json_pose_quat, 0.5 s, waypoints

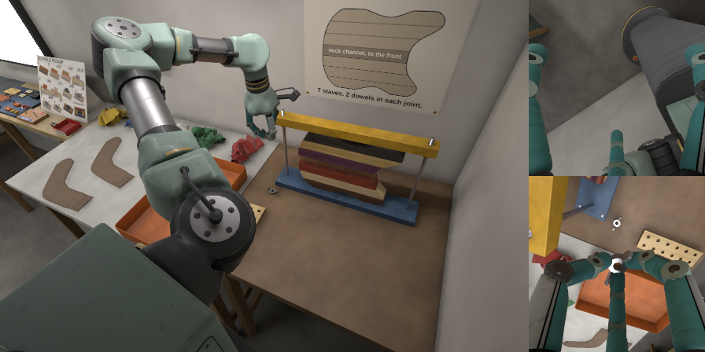R 284 -631 281, -2 -8 -100, -2 100 -8, 15, tips 0 -15 147, 14 9 146, -12 8 146. L 340 177 532, 0 0 -100, 0 -100 0, 142, tips 0 82 147, 71 -41 147, -71 -41 147. Base. Camera -165 -105 787, 49 -52 -70, -80 -59 -11
{"right": {"position": [0.284, -0.631, 0.281], "rotation": [0.008, 0.010, -0.999, 0.041], "gripper": 0.015, "thumb": [0.000, -0.015, 0.147], "index": [0.014, 0.009, 0.146], "middle": [-0.012, 0.008, 0.146]}, "left": {"position": [0.340, 0.177, 0.532], "rotation": [0.000, -1.000, 0.000, 0.001], "gripper": 0.142, "thumb": [0.000, 0.082, 0.147], "index": [0.071, -0.041, 0.147], "middle": [-0.071, -0.041, 0.147]}, "base": [0.000, 0.000, 0.000]}

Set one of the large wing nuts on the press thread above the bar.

{"right": {"position": [0.292, -0.713, 0.351], "rotation": [0.008, -0.146, -0.988, 0.041], "gripper": 0.000, "thumb": [0.000, -0.001, 0.140], "index": [0.001, -0.003, 0.137], "middle": [0.002, -0.002, 0.137]}, "left": {"position": [0.340, 0.176, 0.532], "rotation": [0.000, -1.000, 0.000, 0.000]}}
